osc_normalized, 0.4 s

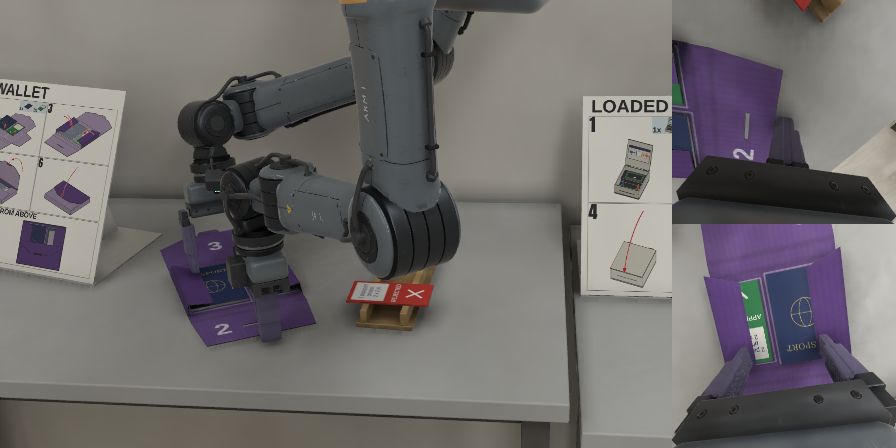R 443 -93 824, -18 21 -96, 75 66 0, 94. L 291 70 814, -5 5 -100, -65 75 7, 0. Base. Camera -360 1237 1585, 38 -82 -42, -92 -39 -6

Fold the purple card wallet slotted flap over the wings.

[0.000, 0.000, 0.000, 0.000, 0.000, 0.000, -1.00, 0.027, -0.032, 0.020, 0.000, 0.000, 0.000, 0.97, 0.000, 0.000, 0.000]
